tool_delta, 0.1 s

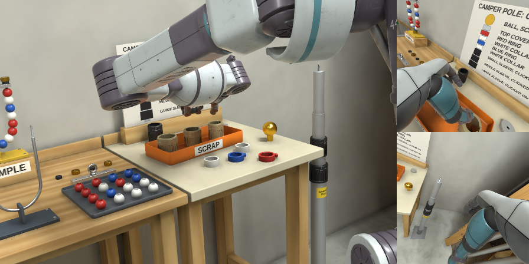R 626 201 1493, 0 100 0, -18 0 98, 119, tips 21 -14 152, 30 130 154, 6 130 155. L -24 425 1664, 1 71 71, 100 -1 0, 46, tips 22 -13 153, 21 -103 155, 9 -55 93. Camera 1367, -2 29 96, 100 7 0

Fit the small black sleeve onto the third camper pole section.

R500500500t500500500i500500500 L505437499511500489501i500500500m500500500
